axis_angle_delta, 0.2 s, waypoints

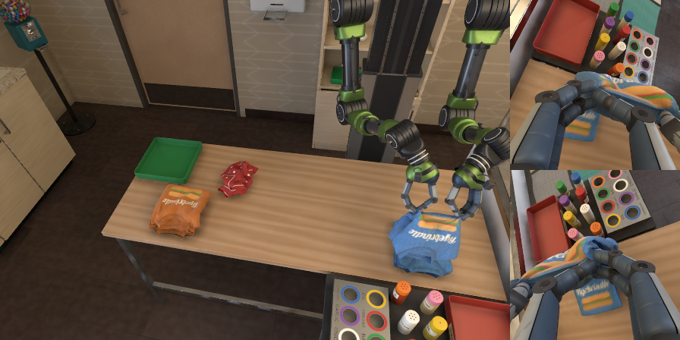R 635 45 311, 58 3 -81, -22 -96 -19, 0, tips 0 -5 141, 12 6 143, -12 6 144. L 636 166 312, 58 -4 -81, 20 -96 19, 0, tips 0 3 141, 12 -6 144, -12 0 142. Base. Camera 1345 -262 1190, -66 -18 -73, -21 98 -6

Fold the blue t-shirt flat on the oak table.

right position: 1.1 1.8 0.0; rotation: 0.71 -0.63 0.31 0.2; thumb: 0.0 2.0 -1.2; index: 0.0 -1.6 -0.8; middle: 0.0 -1.7 -0.9
left position: 1.1 1.8 0.0; rotation: 0.92 0.01 0.38 0.1; thumb: 0.0 -2.0 -1.3; index: 0.0 1.8 -0.9; middle: 0.0 1.2 -0.7
base: 0.0 0.0 0.0
